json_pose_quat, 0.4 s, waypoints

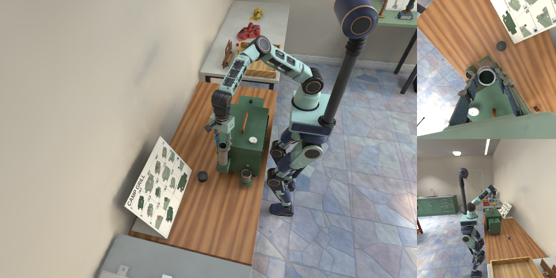R 411 423 310, 0 0 -100, 94 -35 0, 47. Base. Camera 216 1275 1304, 20 -65 -74, -97 -25 -5
{"arm": {"position": [0.411, 0.423, 0.310], "rotation": [0.000, 0.821, 0.571, -0.003], "gripper": 0.047}, "base": [0.000, 0.000, 0.000]}

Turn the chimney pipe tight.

{"arm": {"position": [0.412, 0.422, 0.310], "rotation": [-0.001, 0.977, 0.213, -0.003], "gripper": 0.038}}
